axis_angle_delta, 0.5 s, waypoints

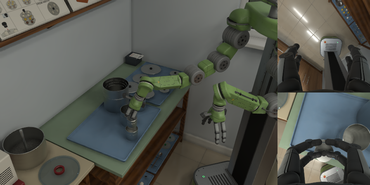R 732 -148 168, 36 -17 -92, -42 -91 0, 6, tips 19 -11 130, 18 11 131, -18 13 131, -18 -13 131. L 356 159 228, 0 0 -100, 0 -100 0, 126, tips 18 74 147, 18 -74 147, -18 -74 147, -18 74 147. Base. Camera 1014 1064 1177, -23 -80 -56, -96 27 1

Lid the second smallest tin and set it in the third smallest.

right position: 0.3 0.4 -6.0; rotation: 0.36 -0.89 0.29 0.3; gripper: 0.6; thumb: 0.0 0.0 0.0; index: 0.0 0.1 0.0; middle: 0.0 -2.5 -1.9; ring: 0.0 2.5 -1.9
left position: 0.0 0.0 0.0
base: 0.0 0.0 0.0
